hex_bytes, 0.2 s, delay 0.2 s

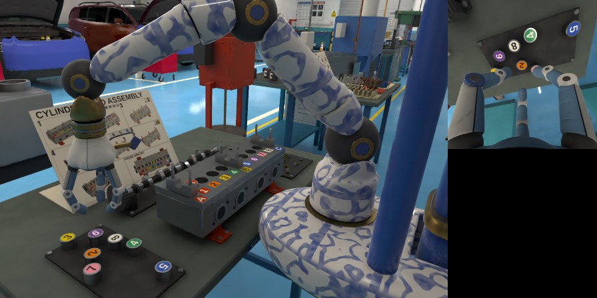R -251 359 591, -1 100 -2, 16 -2 -99, 42, tips 0 -29 146, 26 14 147, -25 14 146. Base. Camera 507, 1 37 93, 100 -2 0

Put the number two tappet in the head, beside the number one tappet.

7DF81196E813827717B41800800800800800800800800800800800800
